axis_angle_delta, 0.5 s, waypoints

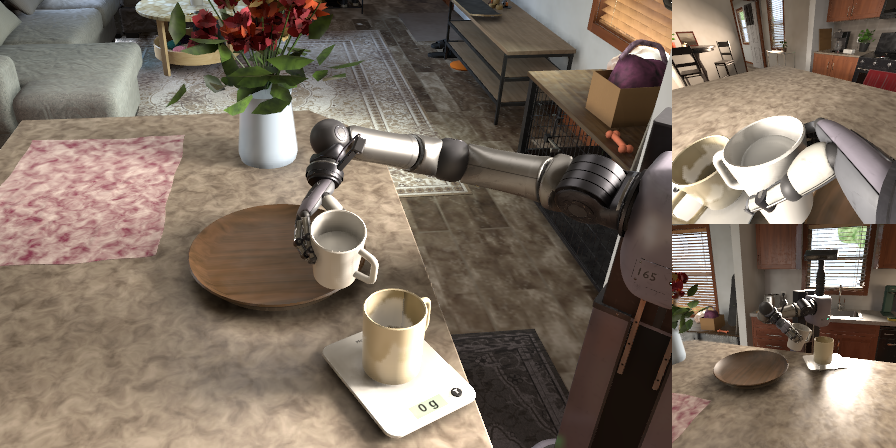R 447 -441 182, 15 74 -66, 95 -28 -10, 81, tips 13 -11 103, 17 84 105, 3 80 106, -11 79 103. Camera 1137 114 789, -66 -53 -54, -63 78 1

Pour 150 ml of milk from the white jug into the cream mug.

position: -2.7 6.9 1.5; rotation: -0.22 0.39 0.90 15.1; gripper: 6.5; thumb: 0.2 3.9 0.1; index: 0.0 -2.8 0.3; middle: 0.1 -2.4 -0.5; ring: 0.1 -0.4 0.0
